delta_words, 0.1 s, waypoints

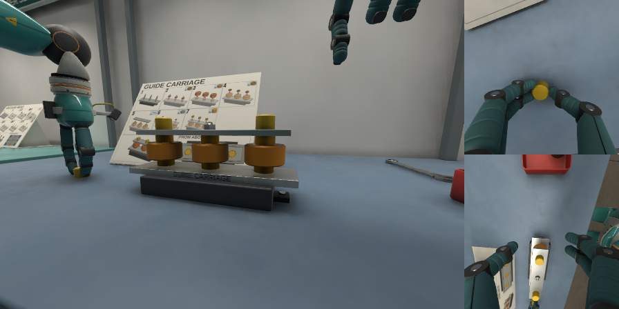R 150 -113 212, 1 100 -1, -14 -1 -99, 75, tips 0 -47 146, 12 45 147, -12 46 147. L -321 78 349, -2 100 3, 81 4 -59, 18, tips 0 18 145, 12 -16 146, -12 -18 146. Base. Camera 99, 0 14 99, 100 0 0

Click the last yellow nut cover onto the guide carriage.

R down 1 tipaway 0 open 1t500499500i500502499m500500500 L right 1 up 7 close 15t500490496i500507498m500508497 B500500500
